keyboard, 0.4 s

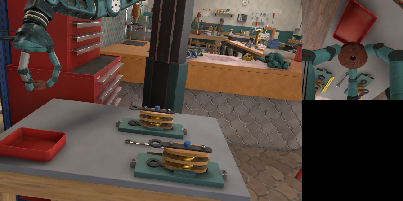R -309 209 671, 0 100 0, 8 0 100, 49, tips 0 -32 152, 29 17 152, -28 16 152. Base. Camera 1277, 3 33 94, 100 -10 0

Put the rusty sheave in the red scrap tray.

> a3 f12 w4 x15 index -1 0 0
